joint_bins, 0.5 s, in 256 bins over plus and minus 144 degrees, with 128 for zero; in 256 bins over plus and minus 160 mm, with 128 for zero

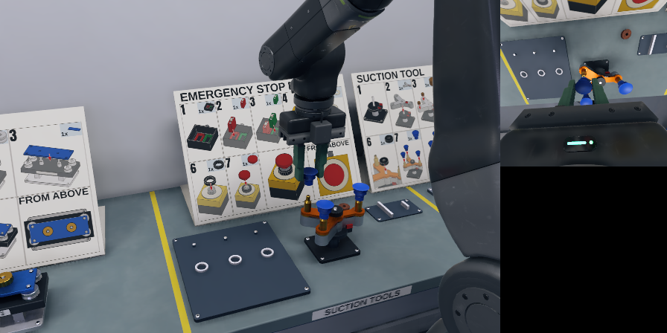R joints 12 29 96 0 54 11, 470 -158 166, 0 0 -100, -40 -92 0, 31. Torso joints 509. Base. Camera 8 401 548, 67 -59 -46, -67 -75 -1

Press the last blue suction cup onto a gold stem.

128 131 130 128 124 128 49 128 128 128 128
